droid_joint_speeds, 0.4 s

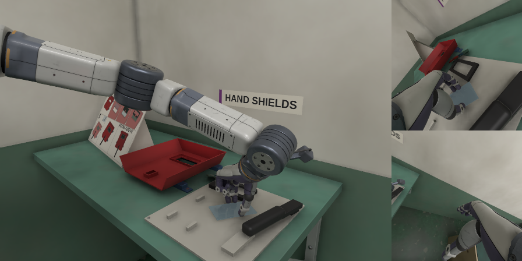R joints 81 65 -53 111 -109 90 -141, 540 -326 350, 0 0 -100, 100 0 0, 96, tips 15 -12 123, 21 106 124, 4 106 125, -13 107 122, -28 104 102. L joints 74 -2 -102 55 61 -108 142, 582 65 21, -5 11 -99, -12 -99 -10, 35, tips 15 -22 124, 23 -71 125, 6 -74 125, -10 -40 63, -21 -39 57. Torso joints 761. Base. Camera 250 -384 363, 43 86 -27, 89 -45 -1

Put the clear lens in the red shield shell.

[0.00, 0.00, 0.00, 0.00, 0.00, 0.00, 0.00, 0.00, 0.000, 0.000, 0.000, 0.000, 0.000, 0.000, 0.000, 0.000, 0.000, 0.000, 0.000, 0.000, 0.000, 0.000, 0.000, 0.05, 0.06, 0.03, 0.13, 0.01, -0.06, 0.01, 0.79, 0.000, 0.000, 0.000, 0.000, 0.000, 0.000, 0.000, 0.000, 0.000, 0.000, -0.001, -0.011, -0.001, -0.001, -0.007, 0.000, 0.000, 0.000, 0.000]
